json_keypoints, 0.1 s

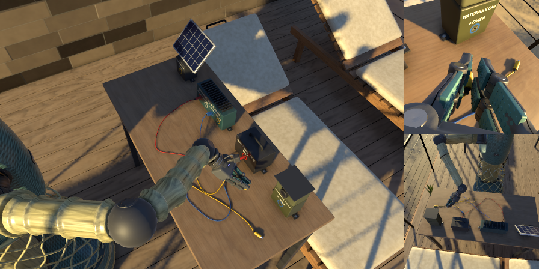R 866 -460 120, 47 -57 -67, -77 -64 1, 11. Base. Camera 410 -889 1277, 31 50 -81, 86 -51 1
{"arm": {"points": [810.2, -391.1, 200.5, 878.2, -449.9, 119.5, 854.3, -469.7, 119.8]}, "base": [0.0, 0.0, 0.000]}

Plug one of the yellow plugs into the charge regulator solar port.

{"arm": {"points": [809.9, -351.6, 218.8, 874.7, -399.4, 129.2, 860.9, -414.0, 129.3]}, "base": [0.1, 0.0, 0.000]}
